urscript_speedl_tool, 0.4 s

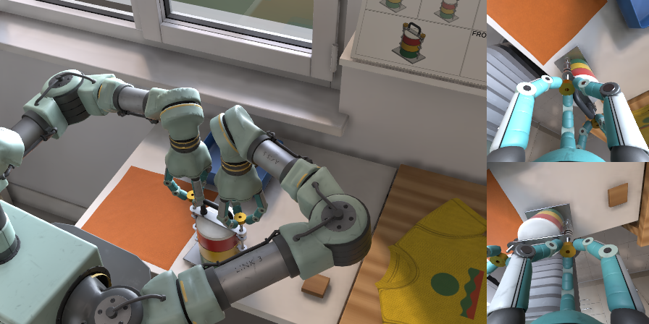R -48 1021 874, 0 100 -1, 30 -1 -95, 20, tips 0 -18 146, 16 9 146, -15 9 146. L -149 1020 940, 1 100 0, 60 0 80, 19, tips 0 17 146, 16 -9 146, -15 -9 146. Base. Camera 1205, -3 70 71, 100 4 0

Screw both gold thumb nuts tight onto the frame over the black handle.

speedl(in_tool([0.000, 0.000, 0.008, 0.00, 0.00, 0.00]), a=5) # right
rq_move(246) # right
set_thumb([0.000, 0.000, 0.000]) # right
set_index([0.000, 0.000, 0.000]) # right
set_middle([0.000, 0.000, 0.000]) # right
speedl(in_tool([0.000, -0.001, 0.009, 0.00, 0.00, 0.00]), a=5) # left
rq_move(247) # left
set_thumb([0.000, 0.000, 0.000]) # left
set_index([0.000, 0.000, 0.000]) # left
set_middle([0.000, 0.000, 0.000]) # left
set_base([0.000, 0.000, 0.000])
